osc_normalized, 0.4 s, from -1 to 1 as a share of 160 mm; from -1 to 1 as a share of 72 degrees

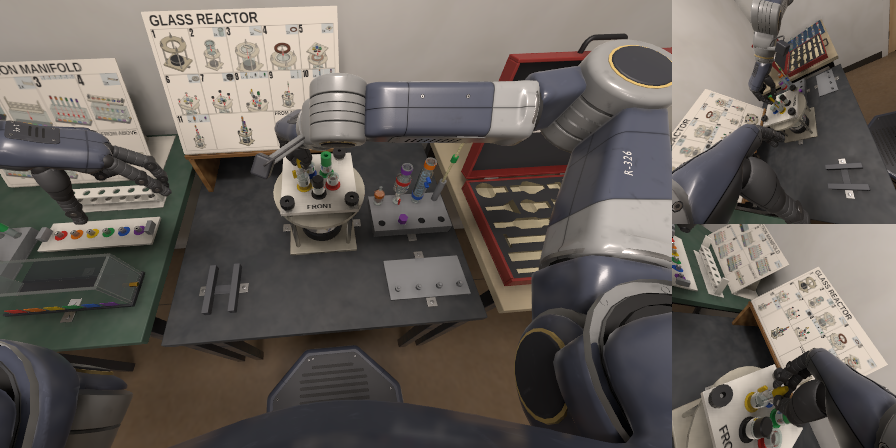R 494 32 234, 21 -7 -98, 82 56 13, 1, tips 15 38 124, 25 58 126, 6 50 124, -10 43 56, -22 42 51. L 369 296 294, 0 0 -100, -44 90 0, 96, tips 15 11 123, 24 -105 124, 6 -105 125, -10 -40 66, -22 -39 59. Base. Camera 103 -4 608, 53 -5 -84, -8 -100 0

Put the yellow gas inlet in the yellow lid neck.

[0.005, -0.005, 0.007, 0.000, 0.000, 0.000, 0.87, -0.032, -0.109, 0.034, 0.025, 0.117, 0.039, 0.000, 0.026, 0.007, 0.000, 0.000, 0.000, 0.000, 0.000, 0.000, 0.000, 0.000, 0.000, 0.000, 0.000, 0.000, -1.00, 0.000, 0.000, 0.000, 0.000, 0.000, 0.000, 0.000, 0.000, 0.000, 0.000, 0.000, 0.000, 0.000, 0.000, 0.000, 0.000, 0.000, 0.000]
